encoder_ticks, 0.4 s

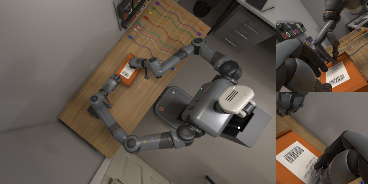R joints 45 31 -57 109 16 -73 67, 585 40 930, 15 14 -98, 97 19 17, 0, tips 16 41 122, 24 52 125, 6 52 125, -13 51 120. L joints 65 65 -86 66 -8 70 75, 597 186 967, -4 -51 -86, -7 86 -51, 22, tips 17 -28 123, 25 -66 125, 6 -66 125, -14 -66 121. Torso joints 637. Base. Camera 394 239 2068, 5 -7 -100, -81 -59 0
2561,2405,1397,3292,2236,1213,2806,0,16,41,122,24,52,125,6,52,125,-13,51,120,2785,2793,1072,2800,1960,2847,2900,22,17,-28,123,25,-66,125,6,-66,125,-14,-66,121,637,0,0,2048

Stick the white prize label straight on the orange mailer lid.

2616,2302,1350,3204,2208,1194,2848,0,16,42,121,24,51,125,6,51,125,-13,51,120,2789,2818,1072,2766,1963,2907,2898,22,17,-28,123,25,-66,125,6,-66,125,-14,-66,121,637,0,0,2048
